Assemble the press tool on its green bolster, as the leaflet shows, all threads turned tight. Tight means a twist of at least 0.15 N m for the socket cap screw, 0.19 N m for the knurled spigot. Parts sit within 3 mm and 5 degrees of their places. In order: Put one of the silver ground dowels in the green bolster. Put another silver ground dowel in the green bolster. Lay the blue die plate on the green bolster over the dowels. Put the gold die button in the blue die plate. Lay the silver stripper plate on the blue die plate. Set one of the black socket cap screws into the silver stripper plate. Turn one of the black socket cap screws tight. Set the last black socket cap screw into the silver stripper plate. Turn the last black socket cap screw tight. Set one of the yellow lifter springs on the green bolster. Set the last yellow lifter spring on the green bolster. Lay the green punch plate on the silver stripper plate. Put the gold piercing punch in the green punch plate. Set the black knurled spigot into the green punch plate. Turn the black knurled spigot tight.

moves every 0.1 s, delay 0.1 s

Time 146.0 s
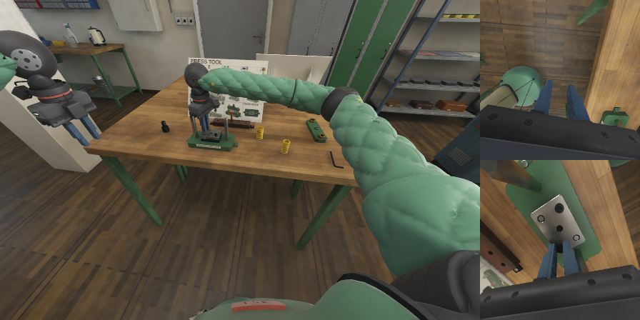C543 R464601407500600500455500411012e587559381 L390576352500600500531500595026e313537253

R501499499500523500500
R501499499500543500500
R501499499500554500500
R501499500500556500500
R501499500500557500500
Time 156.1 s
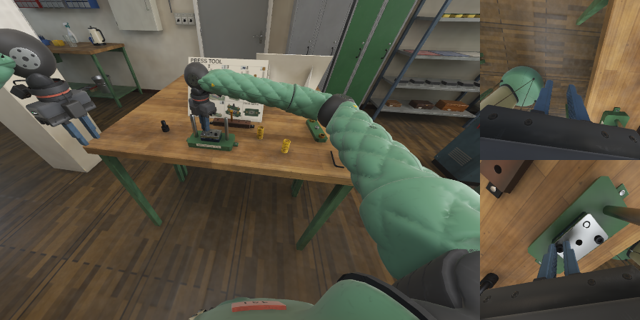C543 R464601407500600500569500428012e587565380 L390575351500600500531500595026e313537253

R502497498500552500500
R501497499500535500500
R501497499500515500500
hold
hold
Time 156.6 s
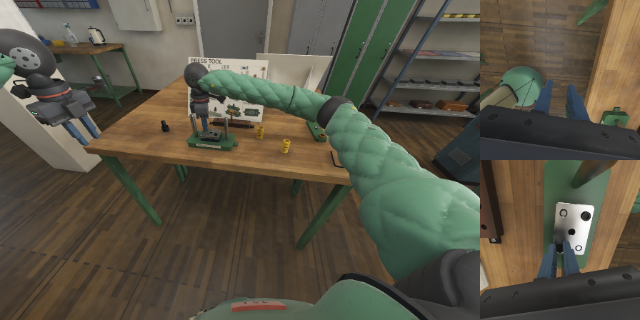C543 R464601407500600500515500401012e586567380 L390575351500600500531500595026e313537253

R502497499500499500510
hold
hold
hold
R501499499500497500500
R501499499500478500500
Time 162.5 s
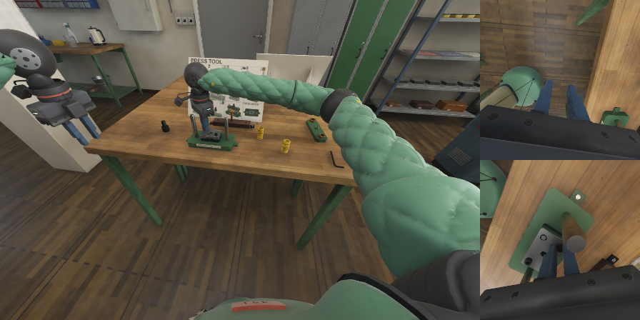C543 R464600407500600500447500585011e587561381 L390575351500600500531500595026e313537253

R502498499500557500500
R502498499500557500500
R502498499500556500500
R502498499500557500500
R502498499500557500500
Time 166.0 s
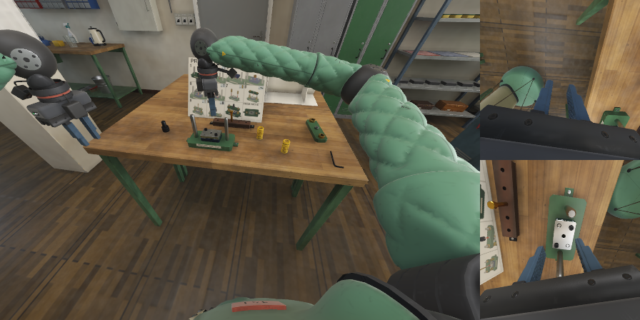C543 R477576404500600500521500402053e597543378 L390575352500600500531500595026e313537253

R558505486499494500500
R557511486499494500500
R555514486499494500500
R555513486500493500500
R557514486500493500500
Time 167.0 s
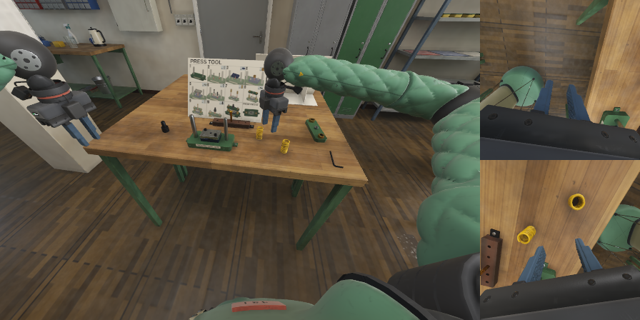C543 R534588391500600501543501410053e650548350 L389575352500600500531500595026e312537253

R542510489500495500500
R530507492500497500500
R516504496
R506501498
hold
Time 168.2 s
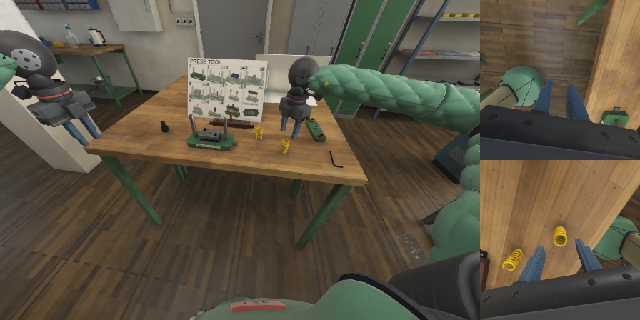C543 R550592387500600500548500412053e664552335 L389575352500600500531500595026e312537254

hold
R500507498
R500516498
R500520498
R500519499
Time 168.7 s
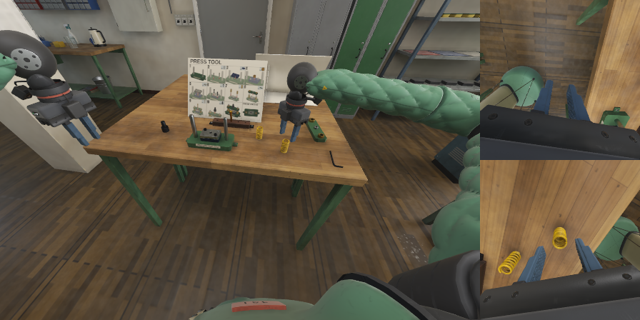C543 R550597387500600500548500412053e665553335 L389575352500600500531500595026e312537254

R500518499
R500515499
R500509499e498500503
Re498498503
hold
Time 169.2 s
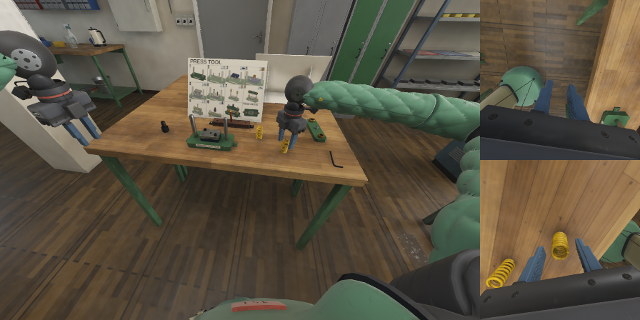C543 R550605387500600500548500412053e665556335 L389575352500600500531500595026e312538254

hold
R501498499500499500460
R501498499500499500460
R500498499500500500460
R500499499500500500472
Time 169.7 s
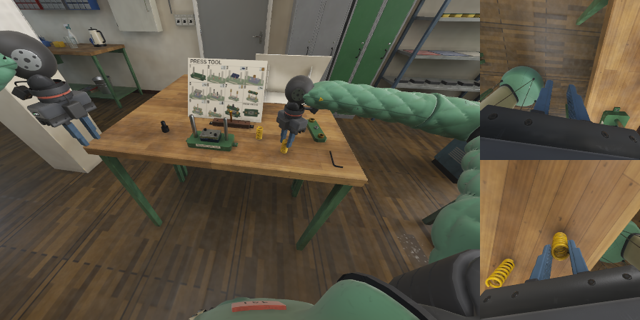C543 R550605387500600500549500413028e665555335 L389575352500600500531500595026e312537254

R499497499
R496489501
R490480503
R478472508500498500500
R466468513500497499500
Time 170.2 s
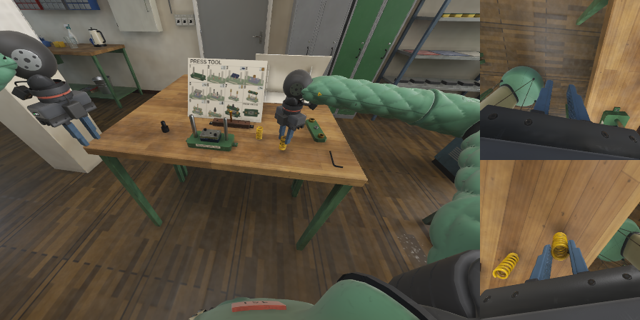C543 R547600388500600500549500413028e663554337 L389575352500600500531500595026e312537254

R457467517500496499500
R454467518501496500500
R453468517501496501500
R453468516500496501500e453484535
R453469515500496500500
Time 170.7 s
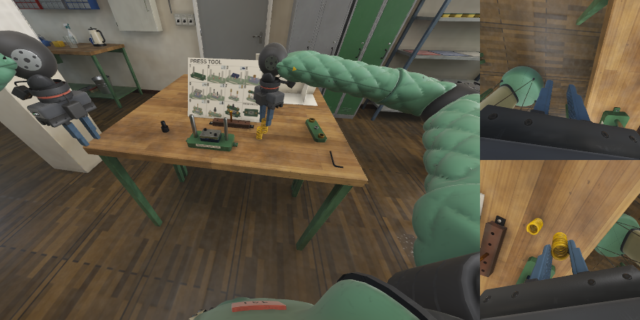C543 R525584397500600500555500417028e645548354 L389575352500600500531500595026e312537253

R452468514501496500500
R451470510501496500500
R451469506500496500500
R452473498500497500500
R454480492500497501500
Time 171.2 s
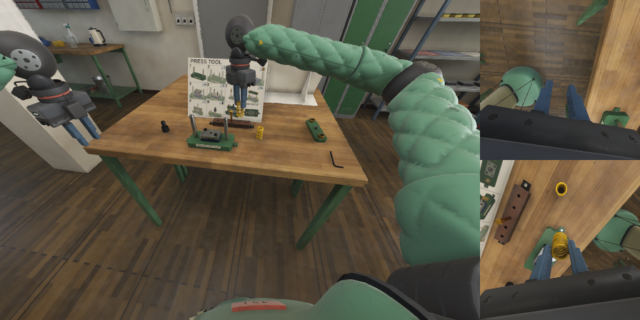C543 R500569402501600499561499421028e621539368 L389575352500600500531500595026e312537253

R468496491501498501500
R483510493
R495512496500499500500
hold
hold
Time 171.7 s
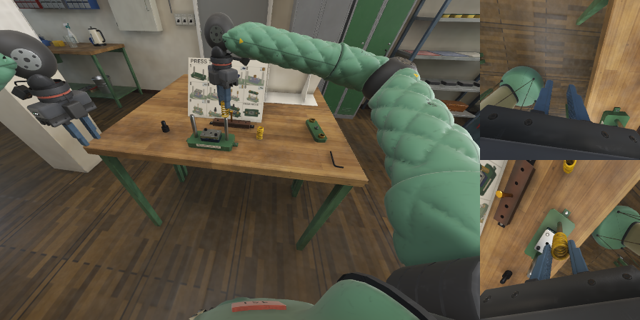C543 R488569399501600500563500423028e609538373 L390575352500600500531500595026e312537253

hold
hold
hold
R502499500
hold
hold
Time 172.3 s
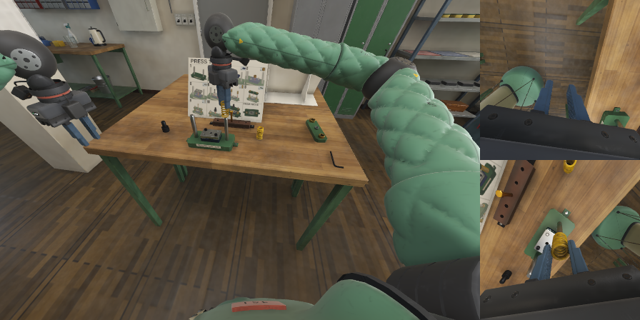C543 R488569399501600500563500423028e609538374 L390575352500600500531500595026e312537253

R502498499
hold
hold
R502501499
R502504500
R502506500
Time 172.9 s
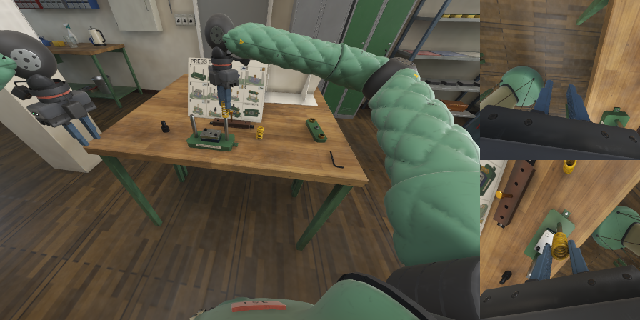C543 R488570400501600500563500423028e609538373 L390575352500600500531500595026e312537253

R502509499
R501514499e500506501
R501520499e498510502
R501525499e499514502
R501531499
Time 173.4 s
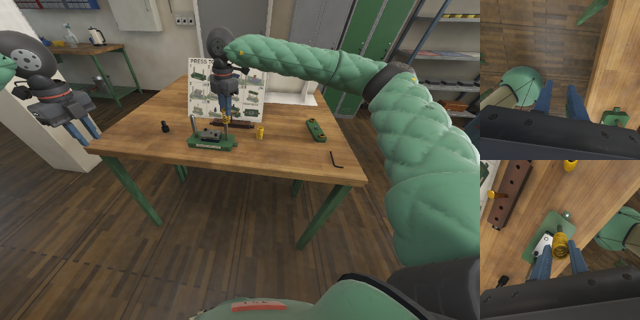C543 R488578400501600500563499423028e610541373 L390576352500600500531500595026e312537253

R501533499
R501532499
R501529499
R501526499
R501516499
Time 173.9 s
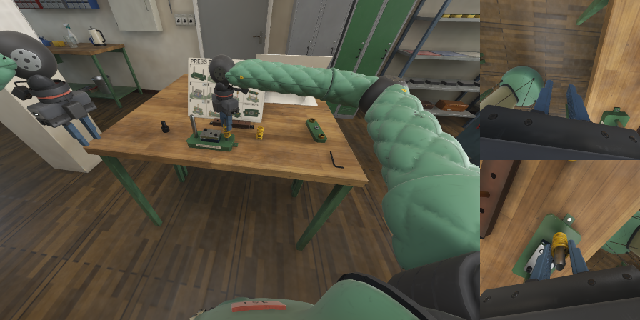C543 R488595400501600500563499423028e611549374 L390576352500600500531500595026e312537253

R502510499
R501503499
R501500499
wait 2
R501500499500500501524
hold
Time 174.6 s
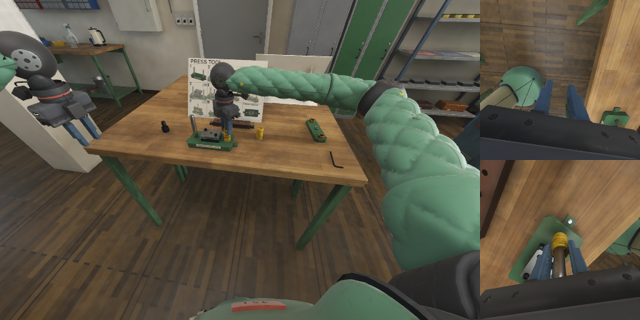C543 R488599400501600500563500423028e611552374 L389576352500600500531500595026e312537253

hold
hold
R501493499
R501483499
R506475504
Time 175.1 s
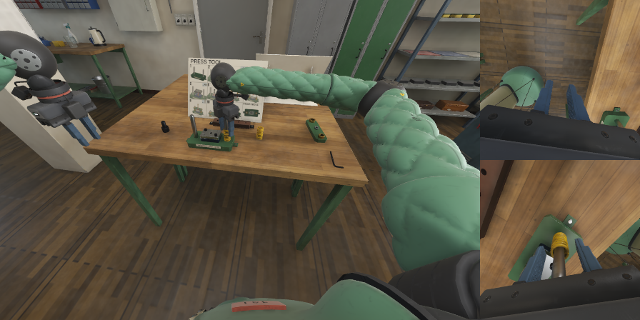C543 R488598399500600500563500423052e612552373 L389576352500600500531500595026e312537253

R516473513
R528480520
R536492525
R543501524e523501489
R548505518
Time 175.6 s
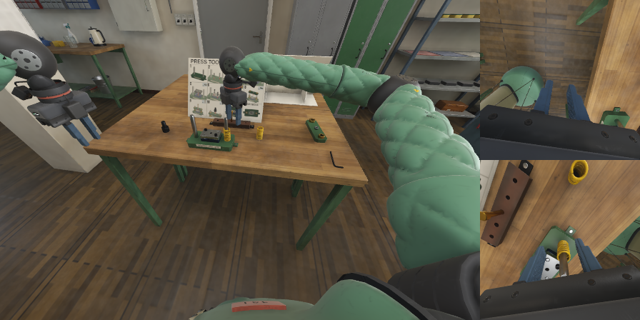C543 R497589407500600500563500423052e618548371 L390575352500600500531500595026e312537253

R548504509
R548505503
R542504499
R533503498
R520502498
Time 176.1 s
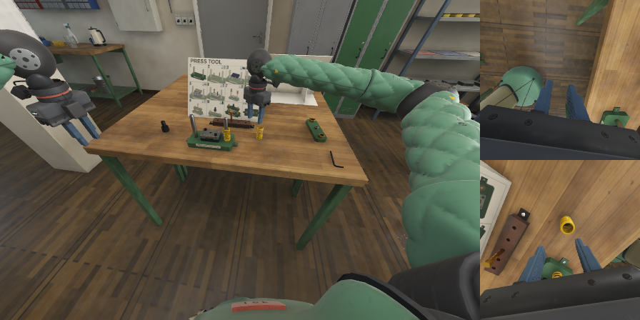C543 R521592412499600500563500423052e636550361 L389575352500600500531500595026e312537253

hold
R502499499
hold
hold
R501507498
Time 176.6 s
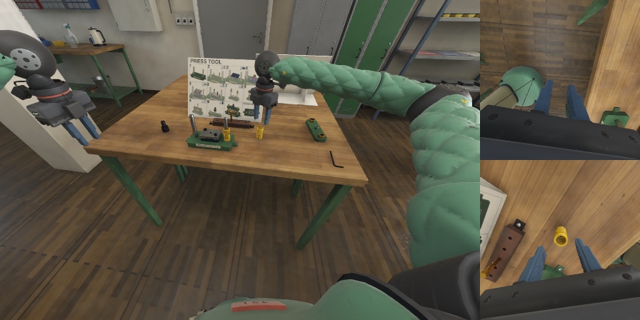C543 R526592412500600500563500423052e640550358 L389575352500600500531500595026e312537253

R501515497
R502520498
R502520499
R501518499
R500516499
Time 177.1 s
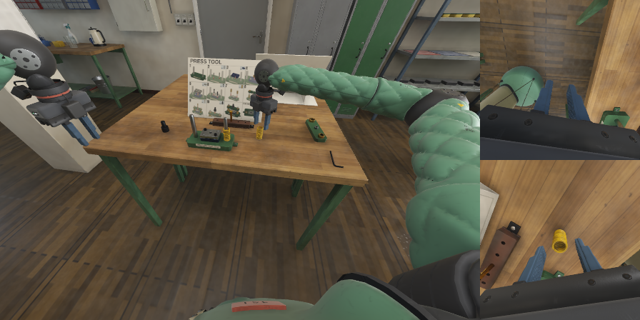C543 R526600412500600500563500423052e640554358 L389575352500600500531500595026e312537253

R500509499e496502503
Re496499503
R501498499
hold
R501498499500500500460
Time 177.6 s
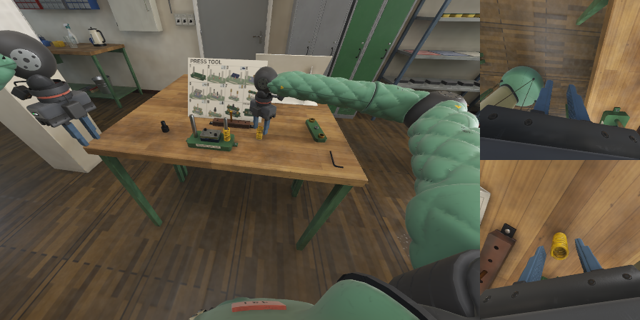C543 R526604411500600500563500423052e640555358 L389575352500600500531500595026e312537253

R501499499500500500460
R501499499500500500460
R501499499500500500471
R500498499
R496490500
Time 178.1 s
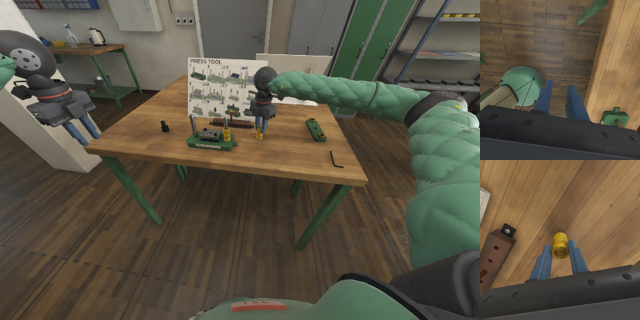C543 R526604411500600500563500423028e640555358 L389575352500600500531500595026e312537253

R490481500
R477474501500499500500
R465471502
R454469503500498500500
R452471503
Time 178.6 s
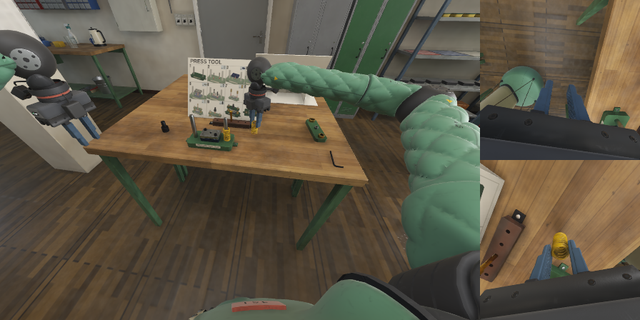C543 R517596412500600500564500423028e633551363 L389575352500600500531500595026e312537253

R450472503501498500500
R450471502
R451472501500498500500e450485520
R452473501
R451472500500498501500
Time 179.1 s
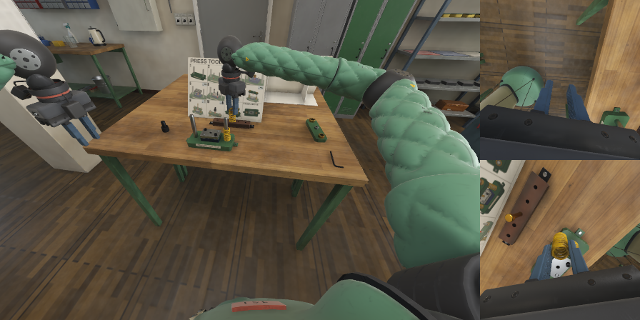C543 R492582414501600500566499425028e610544374 L389575352500600500531500595026e312537253

R451474497
R452474494501498500500
R453474490
R455478483500498500500
R459484479
